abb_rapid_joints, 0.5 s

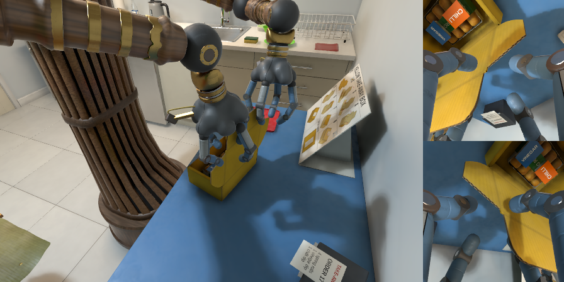R joints 62 95 -109 113 88 -56 -19, 653 -281 1011, 14 21 -97, 34 91 25, 65, tips 0 -42 179, 42 0 179, 0 42 179, -42 0 179. L joints 21 70 -82 88 75 -83 -35, 708 -80 1009, 1 -25 -97, 17 95 -25, 64, tips 0 42 179, 42 0 179, 0 -42 179, -42 0 179. Torso joints 422. Base. Camera 802 -721 1408, -33 71 -62, 92 39 -3
T_ROB_R: MoveAbsJ [61.5,94.8,-108.6,112.7,88.4,-56.2,-19.0], vmax, fine, tool0;
T_ROB_R: g_MoveTo 64.5;
T_ROB_R: Set_thumb [0.0,-42.2,178.5];
T_ROB_R: Set_index [41.6,-0.1,178.6];
T_ROB_R: Set_middle [0.5,41.9,178.8];
T_ROB_R: Set_ring [-42.2,-0.4,178.6];
T_ROB_L: MoveAbsJ [20.7,70.2,-82.5,88.4,75.0,-82.6,-34.7], vmax, fine, tool0;
T_ROB_L: g_MoveTo 64.2;
T_ROB_L: Set_thumb [0.0,42.0,178.8];
T_ROB_L: Set_index [42.3,-0.2,179.2];
T_ROB_L: Set_middle [0.1,-41.9,179.2];
T_ROB_L: Set_ring [-41.8,0.0,179.0];
Set_torso [422.3];
Set_base [0.0,0.0,0.0];

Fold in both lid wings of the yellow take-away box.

T_ROB_R: MoveAbsJ [60.4,91.2,-111.7,110.2,84.6,-54.4,-7.2], vmax, fine, tool0;
T_ROB_R: g_MoveTo 65.0;
T_ROB_R: Set_thumb [0.0,-42.3,178.5];
T_ROB_R: Set_index [41.7,-0.1,178.6];
T_ROB_R: Set_middle [0.6,42.0,178.7];
T_ROB_R: Set_ring [-42.3,-0.4,178.5];
T_ROB_L: MoveAbsJ [21.1,66.5,-83.7,87.1,71.1,-80.5,-22.8], vmax, fine, tool0;
T_ROB_L: Set_thumb [0.0,41.8,178.9];
T_ROB_L: Set_index [42.8,-0.2,179.4];
T_ROB_L: Set_middle [0.2,-42.4,179.3];
T_ROB_L: Set_ring [-42.3,0.0,179.0];
Set_torso [421.4];
Set_base [0.0,0.1,0.0];
